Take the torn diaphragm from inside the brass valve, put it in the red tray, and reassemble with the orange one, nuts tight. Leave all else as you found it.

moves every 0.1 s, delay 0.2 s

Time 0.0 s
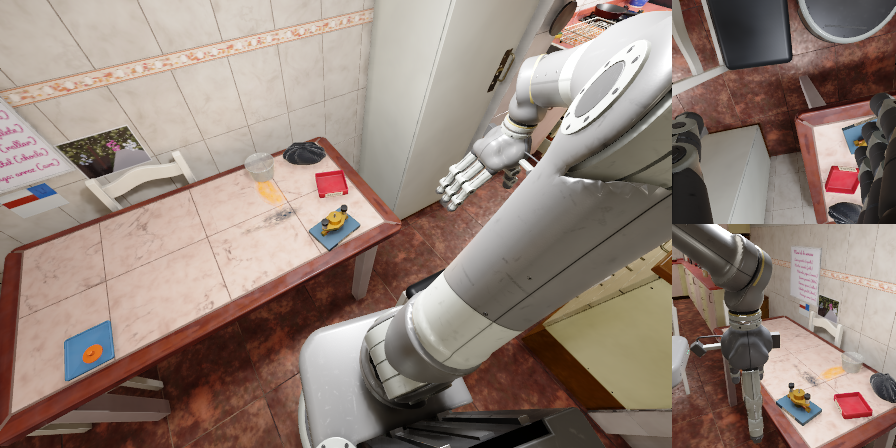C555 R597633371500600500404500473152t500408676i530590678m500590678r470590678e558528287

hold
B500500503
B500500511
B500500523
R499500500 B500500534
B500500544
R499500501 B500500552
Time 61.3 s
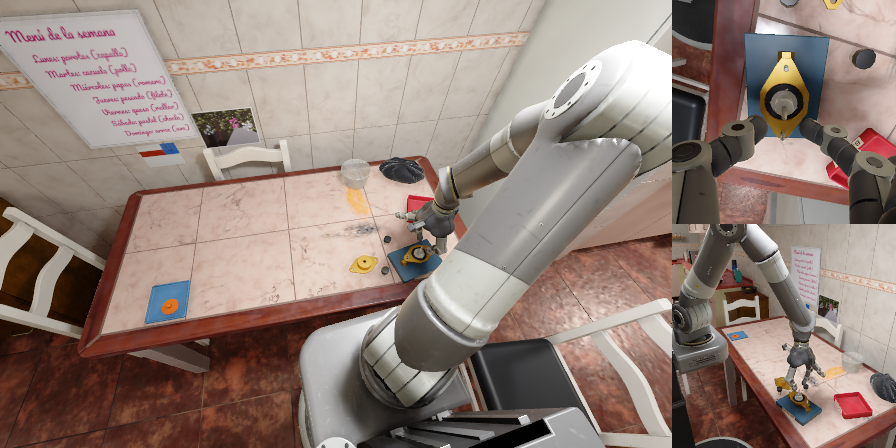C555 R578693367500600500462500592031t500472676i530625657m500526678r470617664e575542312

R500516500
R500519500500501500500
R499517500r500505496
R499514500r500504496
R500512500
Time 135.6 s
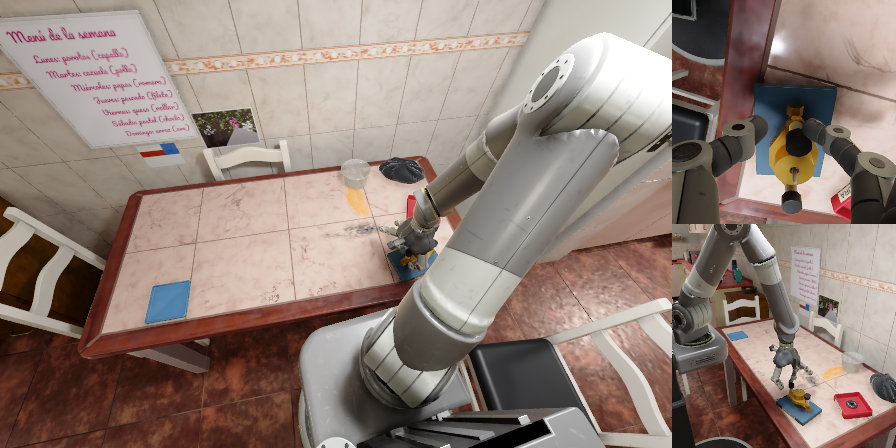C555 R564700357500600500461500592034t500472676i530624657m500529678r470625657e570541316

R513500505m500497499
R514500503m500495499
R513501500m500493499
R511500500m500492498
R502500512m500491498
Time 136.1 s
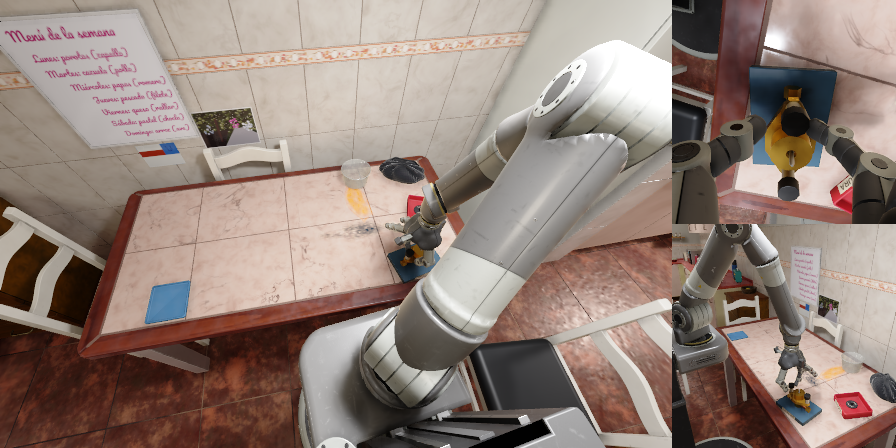C555 R570700360500600500461500592038t500470676i530624657m500532679r470625657e573543314

R492500524
R489500516m500499500
R489500500m500503501
R488500493
R485500495t500502500
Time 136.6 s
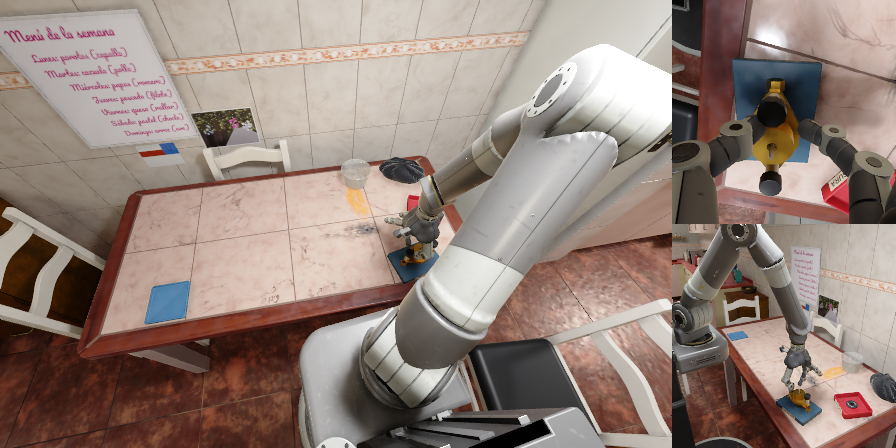C555 R569700366500600499462501592031t500469676i530624657m500524677r470625657e574545317

R484500498
R485500501t500505499
R487500504t500506499
R491500503t500507499
R503500487t500508499
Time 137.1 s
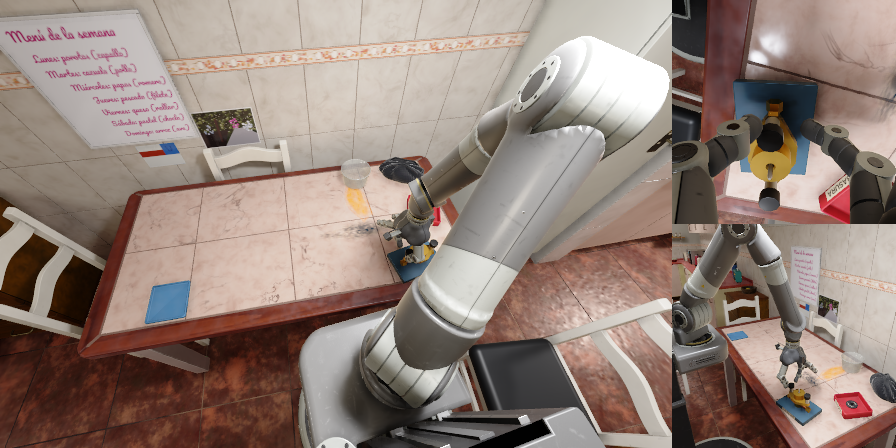C555 R561700364500600499462501592037t500467677i530624657m500527678r470625657e569543319

R514500471
R514500479t500502499
R508500498t500498500
R508501509
R511500509
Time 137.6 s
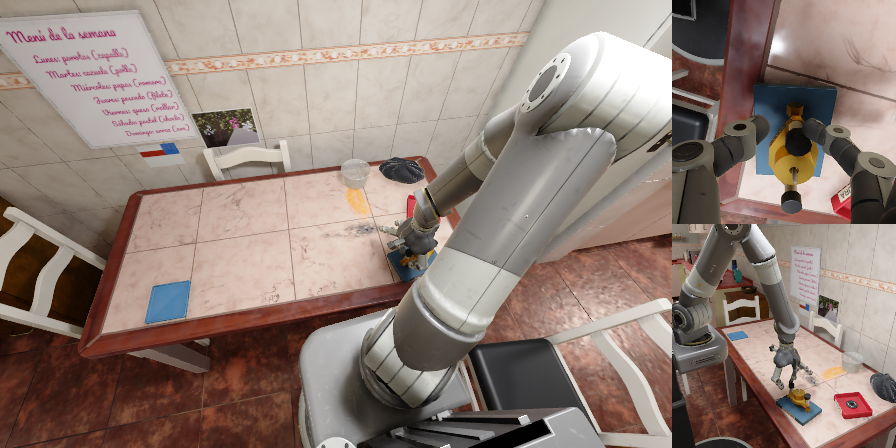C555 R564700357500600500461500592032t500474676i530624657m500529679r470625657e569541316

R513500505m500497499
R514500503t500499500
R513500500m500493498
R511500499m500492498
R503500505m500492498
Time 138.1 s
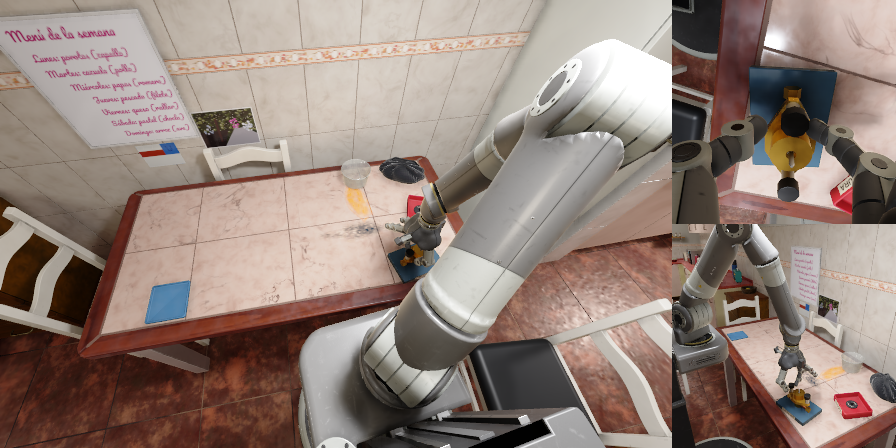C555 R570700360500600500461500592037t500471676i530624657m500532679r470625657e573543315

R494500511m500492498e501504506
R488500507m500495499
R487500499m500501501
R491499497m500503501
Rm500504501
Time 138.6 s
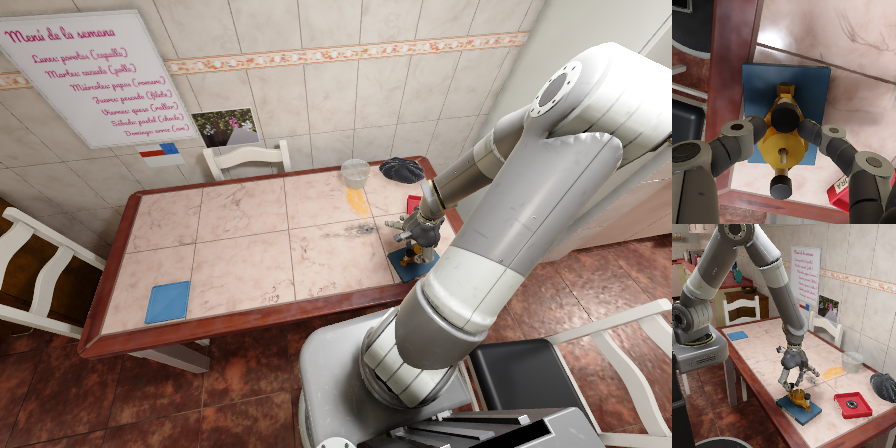C555 R568700363500600499462501592029t500471676i530624657m500523677r470625657e574544316

R500500500
hold
hold
hold
R499500500500481500500
R499500500500463500500
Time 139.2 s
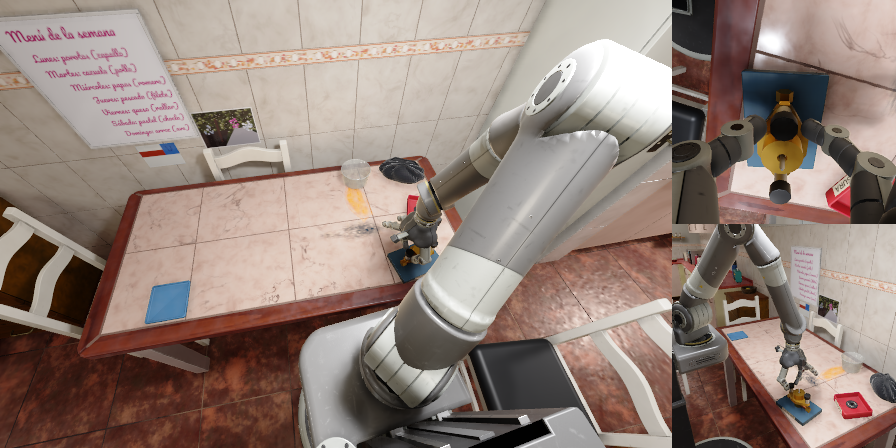C555 R567700362500600500462500592033t500471676i530624657m500527678r470625657e572543316

R500500499500457500500
R500500500500460500500t500504500m500496500
R500500500500475500500t500505500m500495500
R500500500500491500500
R500500500500498500500t500505500m500495500
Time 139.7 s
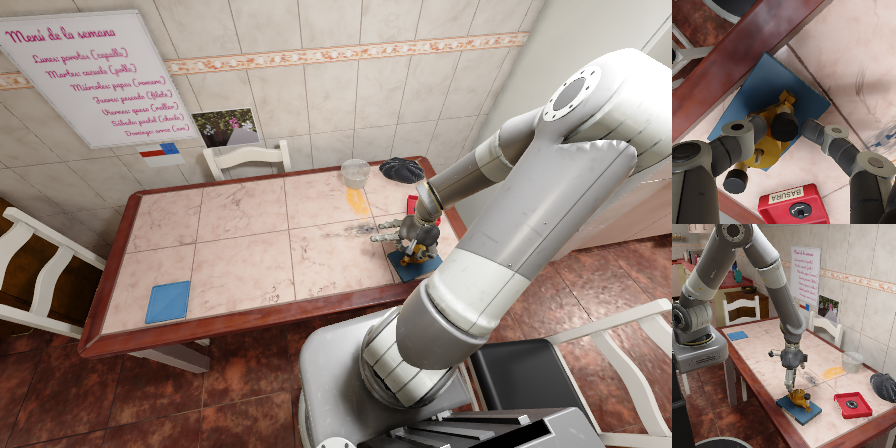C555 R566700362500600500414500550030t500472676i530624657m500526678r470625657e577545315

R500500500500502500500t500501500m500499500
R500500500500513500500t500508497i500498502m500487495r500496503
R500500500500524500500t500516493i500494505m500474489r500493506
R500500500500534500500t500522491i500492506m500466484r500493506e493498503
R500500500500542500500i500492506m500468485r500492506
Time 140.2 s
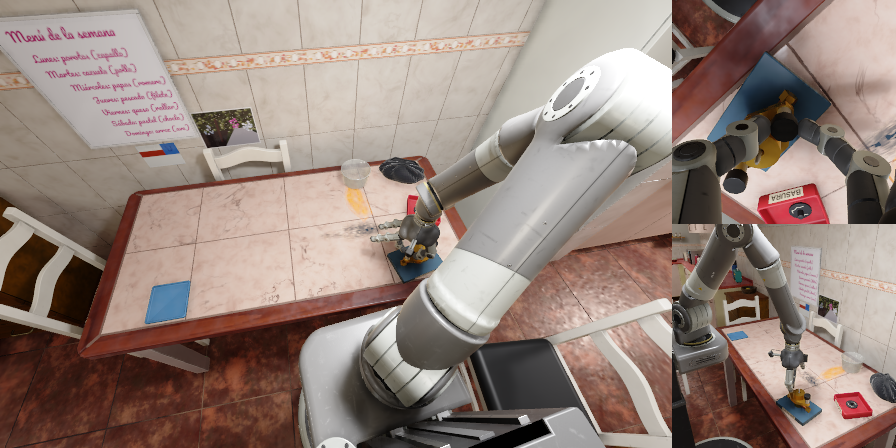C555 R566700362500600500419500558023t500476676i530624658m500522678r470623658e577545315

R500499500500544500500t500521491i500492506m500467484r500492506
R500499500500544500500i500492505m500467485r500492506
R500499500500545500500i500492505r500492505
R500499500500544500500i500492505r500492505
R500499500500538500500i500492505r500492505
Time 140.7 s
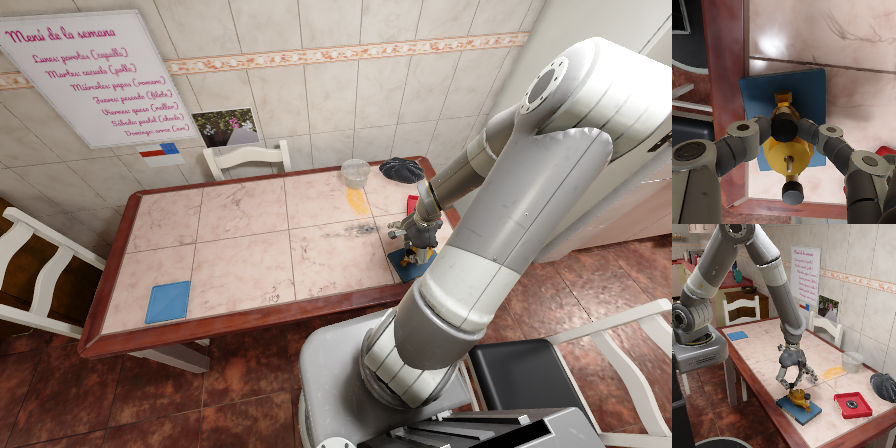C555 R566700362500600500486500599021t500477675i530611668m500521677r470612667e571543317

R500499500500529500500i500492505r500492505
R500499500500516499500i500492504r500492504
Ri500493503r500494503
R500500500500502500500
Ri500496502r500496502
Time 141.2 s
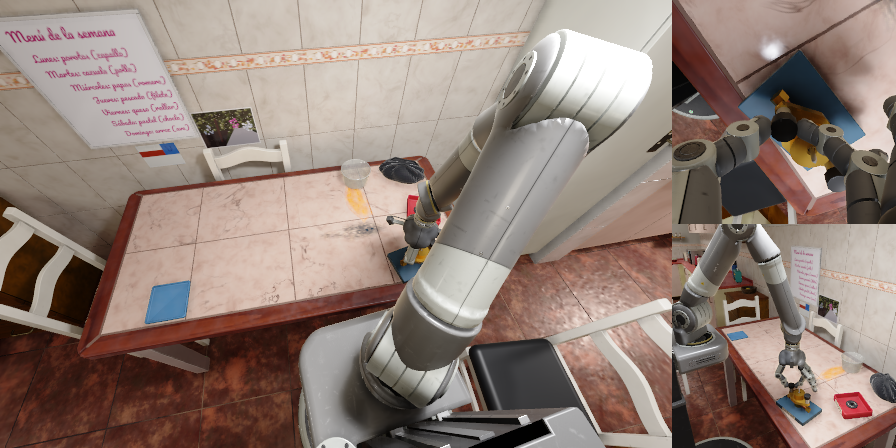C555 R566700362500600500537500593021t500477675i530599674m500521677r470599674e564542319

Rt500516494i500498501m500475490r500498501
R500499500500500500500t500506498i500501500m500491497r500500499
R500499500500499500500t500499500i500502499m500501500r500502499
Rt500498500m500502500
Rt500497500m500503500
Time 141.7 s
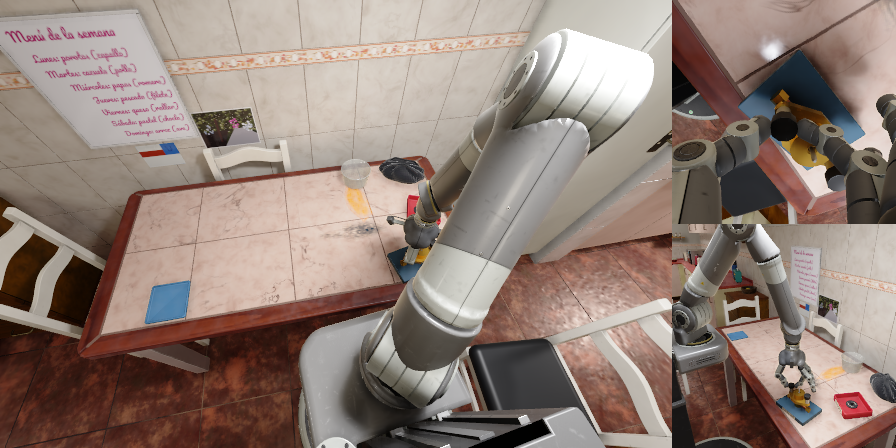C555 R567700362500600500537500593022t500476675i530596676m500522678r470596676e565542319

Rt500496500m500503500
R500499500t500496500i500508496m500504500r500507496
R500492500t500488500i500516491m500512500r500516491
R499482500t500481500i500516490m500519500r500516490
R499468497i500516489m500517500r500516489
R498458494t500488500i500513491r500512490
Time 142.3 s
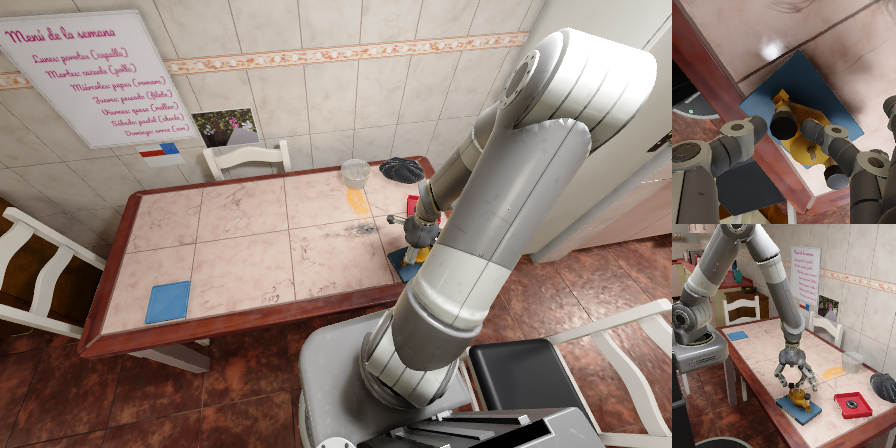C555 R566698362500600500537500593035t500470676i530604672m500528678r470604672e564541318

R495456486i500511492r500510492
R492460479
R493471481i500502498
R495482486r500501499
R498492493
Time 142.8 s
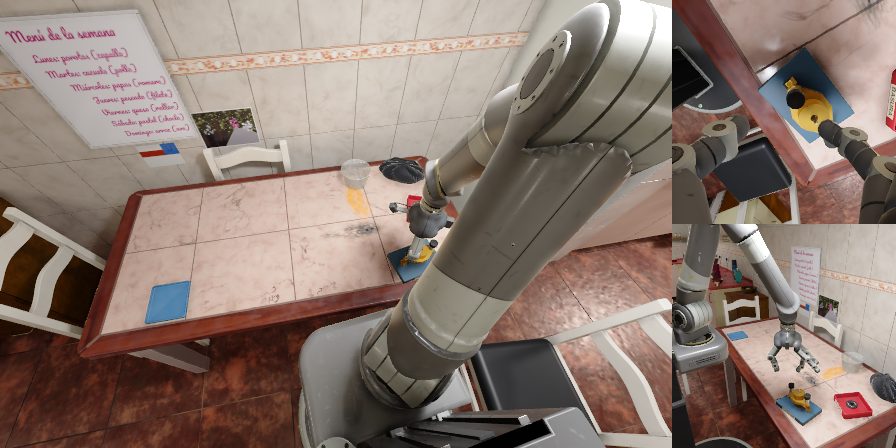C555 R564677357500600501537499593068t500453676i530624658m500545678r470623658e554529298

Ri500503497
hold
hold
hold
hold
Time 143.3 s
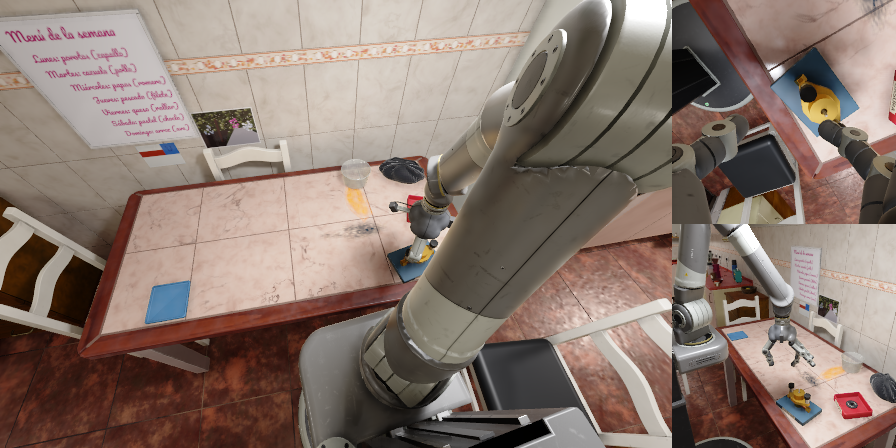C555 R563673353500600500537500593069t500453676i530622660m500545678r470624657e549527292

hold
hold
hold
hold
hold
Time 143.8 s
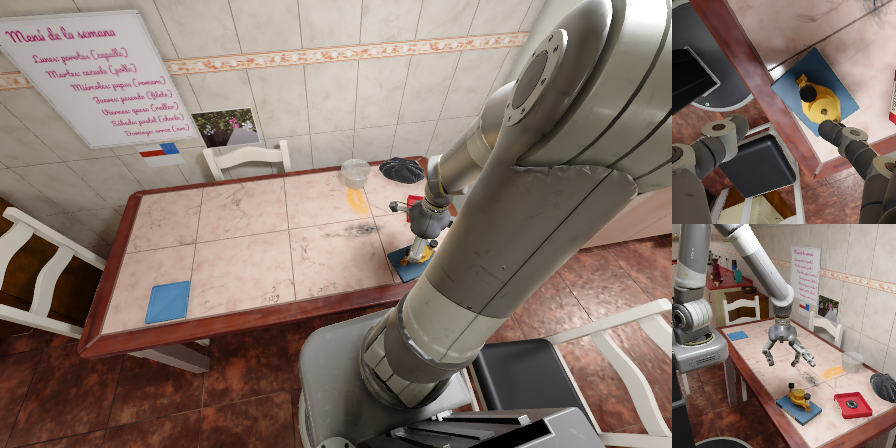C555 R563673353500600500537500593069t500453676i530622659m500545678r470624657e549527292

hold
hold
hold
hold
hold
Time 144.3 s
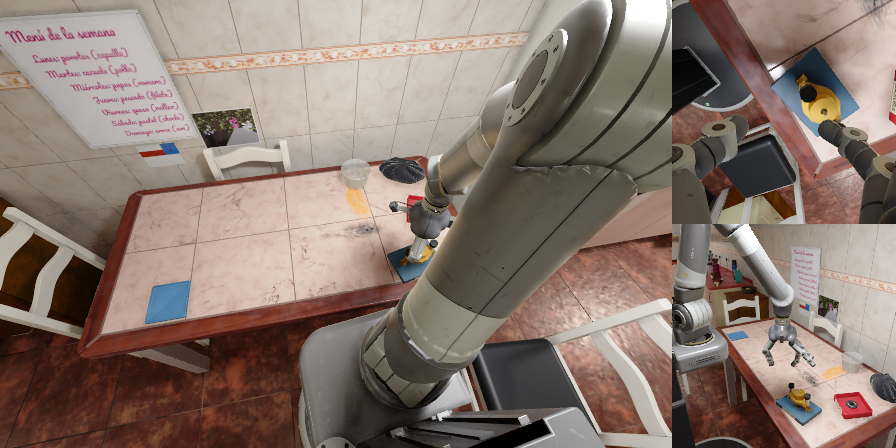C555 R563673353500600500537500593069t500453676i530622659m500545678r470624657e549527292

done
